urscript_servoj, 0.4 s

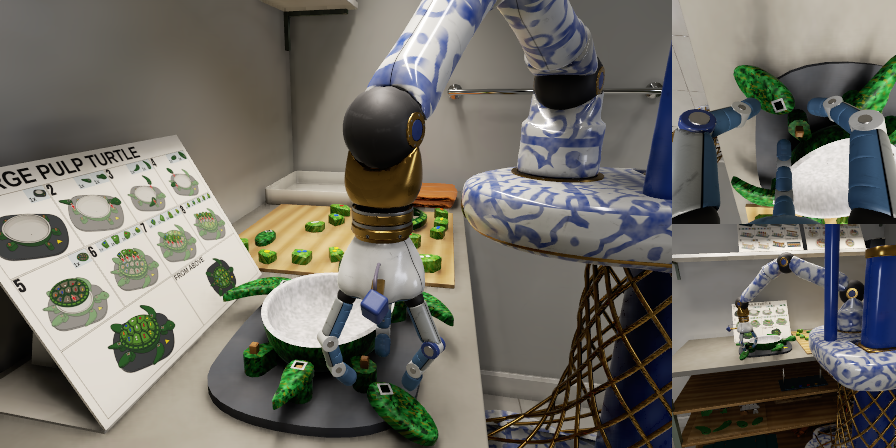R joints -61 58 2 74 -2 49 90, 325 502 859, -1 -1 -100, 90 -44 0, 57, tips 0 -36 146, 31 18 146, -32 18 147. Torso joints 591. Base. Camera 273 927 1149, 22 -93 -29, -97 -23 -1
servoj([-1.0586, 1.0113, 0.0425, 1.2906, -0.0433, 0.8493, 1.5626])
rq_move(154)
set_thumb([0.000, -0.036, 0.146])
set_index([0.031, 0.018, 0.146])
set_middle([-0.032, 0.018, 0.147])
set_torso([0.591])
set_base([0.000, 0.000, 0.0000])

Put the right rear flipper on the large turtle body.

servoj([-1.2648, 1.0180, -0.0472, 1.2806, -0.2444, 0.8856, 1.5268])
rq_move(146)
set_thumb([0.000, -0.039, 0.146])
set_index([0.033, 0.019, 0.146])
set_middle([-0.033, 0.019, 0.147])
set_base([0.000, 0.000, 0.0002])
